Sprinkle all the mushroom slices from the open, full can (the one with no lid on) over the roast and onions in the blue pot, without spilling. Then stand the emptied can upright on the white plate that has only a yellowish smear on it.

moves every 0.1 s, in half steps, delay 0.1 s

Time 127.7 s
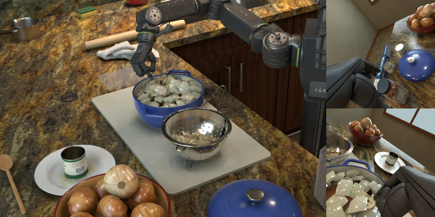C532 R479684599527594478438499421000t518537568i515539604m505537563r492534556l481533550e540650671 L589635522500600500531500595080t513510603i518411604m503410605r489410602l476412586e672599554

hold
hold
hold
hold
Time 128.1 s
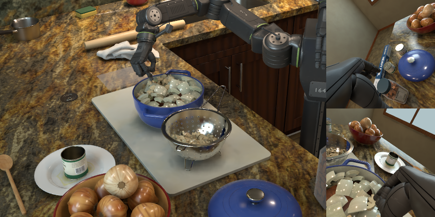C532 R479684599527594478438499421000t518537568i515539604m505537563r492534556l481533550e540650671 L589635522500600500531500595080t513510603i518411604m503410605r489410602l476412586e672599554

hold
hold
hold
hold
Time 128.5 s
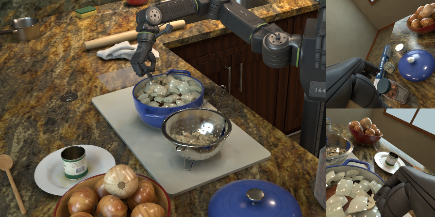C532 R479684599527594478438499421000t518537568i515539604m505537563r492534556l481533550e540650671 L589635522500600500531500595080t513510603i518411604m503410605r489410602l476412586e672599554

hold
hold
hold
hold
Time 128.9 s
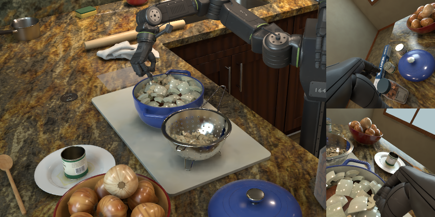C532 R479684599527594478438499421000t518537568i515539604m505537563r492534556l481533550e540650671 L589635522500600500531500595080t513510603i518411604m503410605r489410602l476412586e672599554

hold
hold
hold
hold
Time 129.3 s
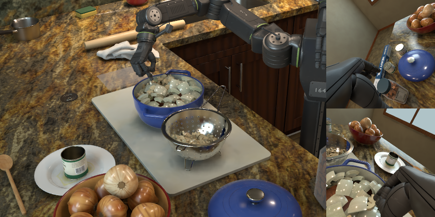C532 R479684599527594478438499421000t518537568i515539604m505537563r492534556l481533550e540650671 L589635522500600500531500595080t513510603i518411604m503410605r489410602l476412586e672599554

hold
hold
hold
hold
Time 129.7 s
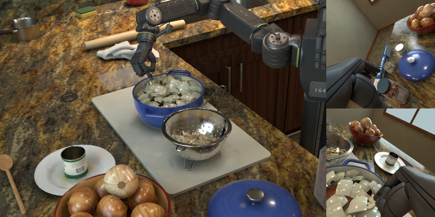C532 R479684599527594478438499421000t518537568i515539604m505537563r492534556l481533550e540650671 L589635522500600500531500595080t513510603i518411604m503410605r489410602l476412586e672599554

hold
hold
hold
hold
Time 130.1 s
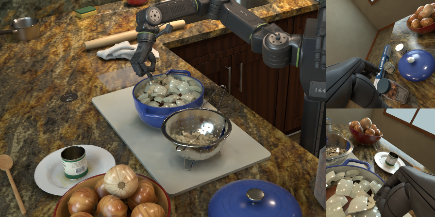C532 R479684599527594478438499421000t518537568i515539604m505537563r492534556l481533550e540650671 L589635522500600500531500595080t513510603i518411604m503410605r489410602l476412586e672599554

hold
hold
hold
hold
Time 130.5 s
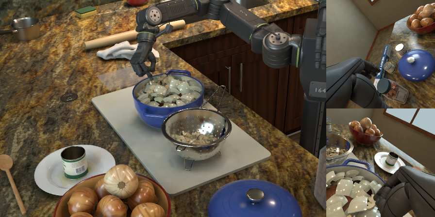C532 R479684599527594478438499421000t518537568i515539604m505537563r492534556l481533550e540650671 L589635522500600500531500595080t513510603i518411604m503410605r489410602l476412586e672599554

hold
hold
hold
hold
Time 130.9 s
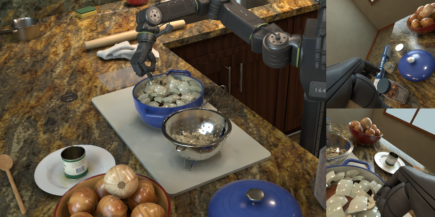C532 R479684599527594478438499421000t518537568i515539604m505537563r492534556l481533550e540650671 L589635522500600500531500595080t513510603i518411604m503410605r489410602l476412586e672599554

hold
hold
hold
hold
